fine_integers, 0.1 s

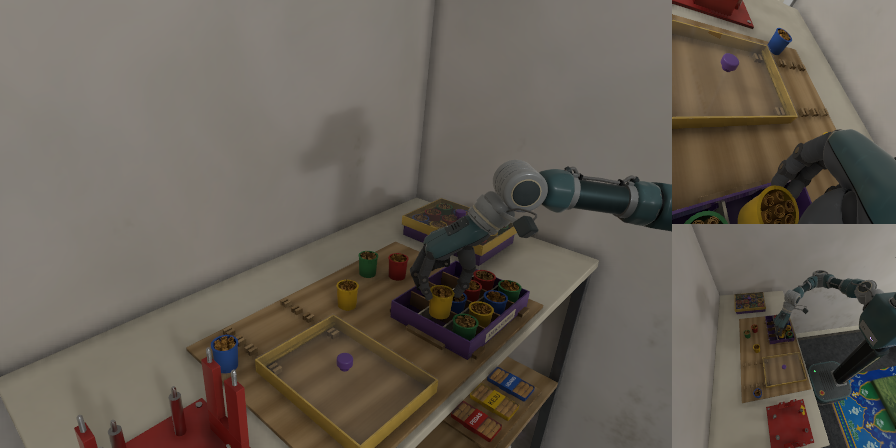R 507 -184 945, 1 0 -100, 71 70 0, 36, tips 15 21 124, 23 71 125, 6 72 125, -10 42 58, -22 41 52. Base. Camera 138 457 1412, 64 -64 -43, -70 -71 2
50711,-18443,94531,12088,28931,42,3575,1482,2071,12392,2349,7131,12534,585,7163,12484,-985,4155,5768,-2187,4147,5203,0,0,0

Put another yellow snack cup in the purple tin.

50793,-18327,92426,12116,28987,173,2095,1590,2813,12258,2296,6712,12466,586,6867,12393,-996,4139,5792,-2123,4068,5270,0,17,-2
